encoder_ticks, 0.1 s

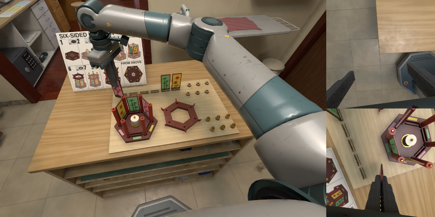R joints 91 5 -83 75 -91 97 13, 647 65 166, 0 0 -100, -85 53 0, 3. L joints -10 113 14 127 110 -80 40, 409 443 228, 0 0 -100, 0 -100 0, 128. Torso joints 658. Base. Head -14 50. Camera 130 -16 578, 62 -16 -77, -25 -97 0
3086,2100,1103,2902,1013,3150,2193,3,1940,3330,2210,3494,3302,1142,2504,128,658,0,0,2048,1885,2621

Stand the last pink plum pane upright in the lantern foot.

3086,2058,1104,2957,1020,3152,2393,0,1940,3331,2210,3494,3303,1142,2504,128,658,0,0,2048,1886,2621
